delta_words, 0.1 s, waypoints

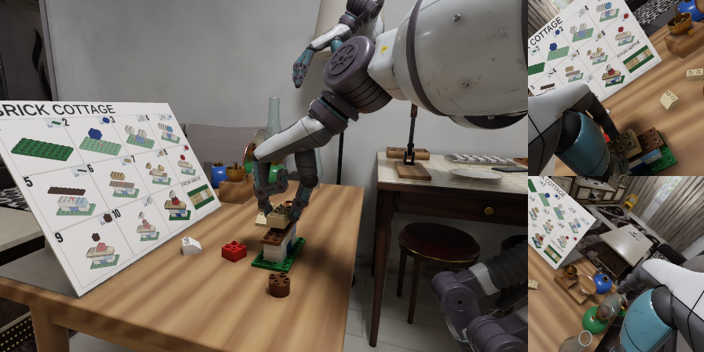R 176 -71 978, 0 100 0, -100 0 8, 119, tips 21 -14 152, 30 130 154, 6 130 155. L 32 180 512, -2 100 -3, 95 1 -32, 12, tips 22 -35 152, 24 -80 154, 9 -56 79. Camera 1024, 0 23 97, 100 -1 0

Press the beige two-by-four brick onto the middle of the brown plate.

R right 0t500500500i500500500m500500500 L right 2 down 5 close 12t503466487i505533486m500501501
